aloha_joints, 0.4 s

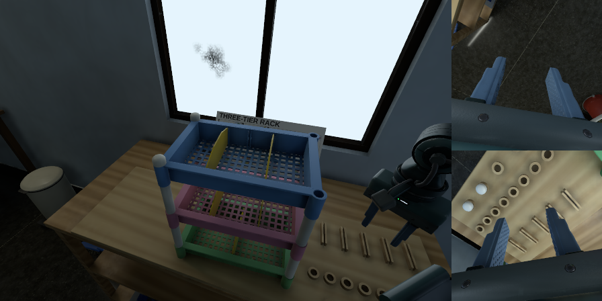R joints 99 113 -102 135 -95 90 -84, 235 -427 269, 0 0 -100, 96 29 0, 46. L joints 126 65 -114 113 -73 92 -65, 401 303 393, 1 0 -100, -94 35 -1, 50. Torso joints 484. Base. Head -22 37. Camera 110 -32 667, 75 -29 -60, -37 -93 0
[2.208, 1.128, -1.998, 1.970, -1.280, 1.612, -1.141, 0.46, 1.722, 1.970, -1.774, 2.352, -1.656, 1.563, -1.473, 0.42, 0.484, 0.000, 0.000, 0.000, -0.376, 0.640]

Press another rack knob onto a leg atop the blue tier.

[2.210, 1.127, -1.997, 1.968, -1.278, 1.615, -1.142, 0.46, 1.611, 2.123, -2.030, 2.318, -1.881, 1.276, -1.633, 0.42, 0.482, 0.000, 0.000, 0.000, -0.376, 0.640]
